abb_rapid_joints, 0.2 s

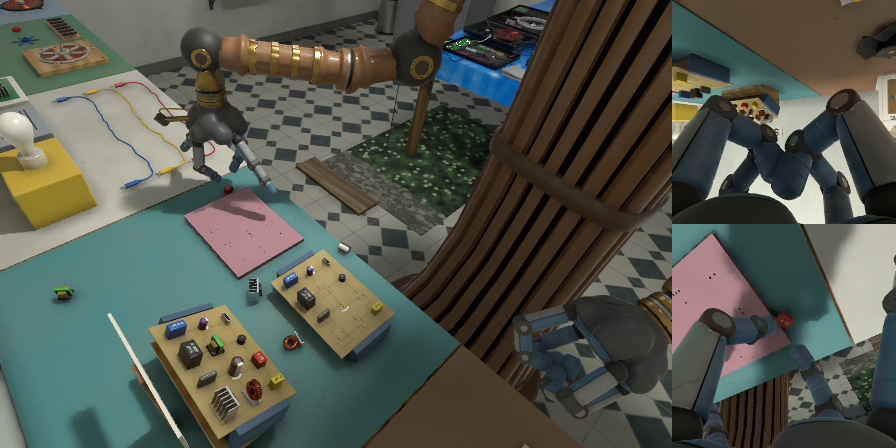R joints 8 10 17 87 -3 -97 131, 544 -446 72, 0 0 -100, -92 -40 0, 31, tips 0 -25 179, 138 0 165, 0 25 179, -146 0 158. L joints -32 -49 22 122 29 -27 -61, 394 272 135, 73 -26 -63, -18 82 -54, 0, tips 0 4 97, 6 -5 110, 0 -13 126, -9 4 120. Torso joints 614. Base. Camera 753 308 652, -42 -57 -70, -84 54 6
T_ROB_R: MoveAbsJ [8.4,9.7,17.1,87.0,-3.2,-97.5,131.0], vmax, fine, tool0;
T_ROB_R: g_MoveTo 31.1;
T_ROB_R: Set_thumb [0.0,-25.3,178.8];
T_ROB_R: Set_index [137.6,-0.2,164.8];
T_ROB_R: Set_middle [0.1,25.3,179.1];
T_ROB_R: Set_ring [-145.7,0.2,157.9];
T_ROB_L: MoveAbsJ [-32.2,-48.7,22.2,121.7,29.2,-26.7,-60.5], vmax, fine, tool0;
T_ROB_L: g_MoveTo 0.0;
T_ROB_L: Set_thumb [0.0,4.4,97.3];
T_ROB_L: Set_index [5.6,-4.6,109.5];
T_ROB_L: Set_middle [0.4,-12.7,126.4];
T_ROB_L: Set_ring [-9.1,3.6,120.3];
Set_torso [613.6];
Set_base [0.0,0.0,0.0];

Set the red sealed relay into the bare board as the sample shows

T_ROB_R: MoveAbsJ [8.4,9.6,17.2,86.3,-3.2,-96.5,130.9], vmax, fine, tool0;
T_ROB_R: g_MoveTo 31.2;
T_ROB_R: Set_thumb [0.0,-25.4,178.9];
T_ROB_R: Set_index [142.0,-0.2,160.6];
T_ROB_R: Set_middle [0.2,25.7,179.2];
T_ROB_R: Set_ring [-145.8,0.2,158.1];
T_ROB_L: Set_thumb [0.0,9.0,163.1];
T_ROB_L: Set_index [10.1,-0.6,27.0];
T_ROB_L: Set_middle [0.4,-12.7,25.0];
T_ROB_L: Set_ring [-11.1,-2.4,24.3];
Set_base [0.0,0.1,0.0];
